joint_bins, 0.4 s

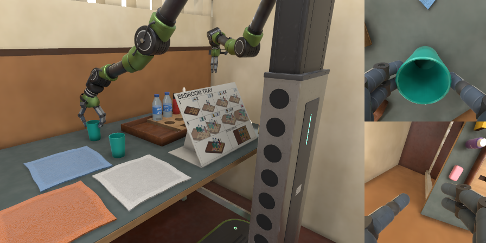R joints 21 25 83 -25 -77 -141, 611 -472 278, -1 0 -100, -49 87 1, 43, tips 0 -30 145, 12 30 147, -12 29 147. L joints 14 33 37 -26 -36 -139, 662 390 80, -1 -2 -100, 78 62 -2, 56, tips 0 37 145, 12 -37 146, -12 -36 147. Torso joints 813. Base. Camera -427 836 448, 69 -66 -31, -69 -72 0

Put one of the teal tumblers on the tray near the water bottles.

128 128 128 128 128 128 86 128 128 128 128 128 128 128 128 128 128 117 160 139 108 114 83 128 128 128 128 129 128 128 129 128 128 128 128 128
